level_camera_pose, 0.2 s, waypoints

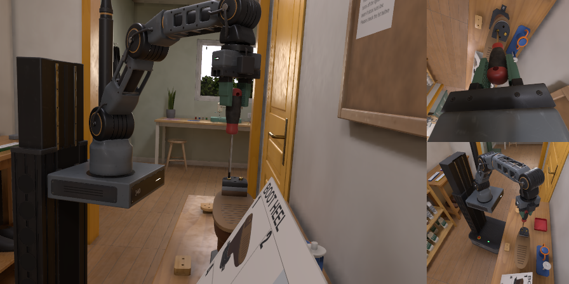R 46 15 764, 0 100 -1, 88 0 47, 31. Base. Camera 390, 1 14 99, 100 -5 0
R512504441500600499588500547031 B500500500

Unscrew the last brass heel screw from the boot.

R512503441500600499598500521021
